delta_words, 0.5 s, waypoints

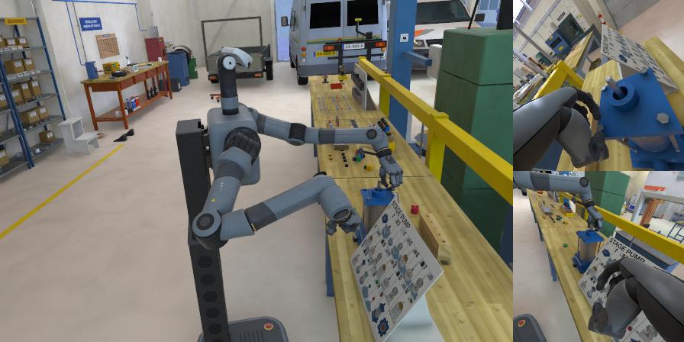R 214 651 1043, -22 91 35, 84 -1 55, 11, tips 17 28 107, 26 65 108, 6 44 75, -13 40 67. L 506 709 1431, 2 100 -6, -33 6 94, 9, tips 17 -28 107, 26 -64 108, 6 -44 74, -13 -41 67. Base. Camera 933, -3 38 92, 100 7 0

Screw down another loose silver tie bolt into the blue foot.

R left 1 open 1t501500500i500500500m500500500r500500500 L left 1 away 4 ccw 53 close 5t500496500i500504500m500500500r500500500
